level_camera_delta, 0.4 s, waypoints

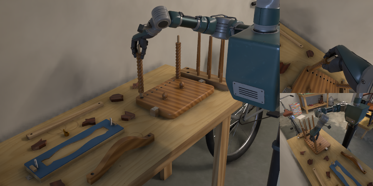R -24 506 1355, -5 100 5, -72 -7 69, 19, tips 14 36 125, 22 70 127, 2 69 127, -10 40 66, -21 39 60. Base. Camera 1558, -2 46 89, 100 5 0

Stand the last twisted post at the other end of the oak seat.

R500504495500500500485t500514496i499494499m501492498r500500500l500500500 B500500500
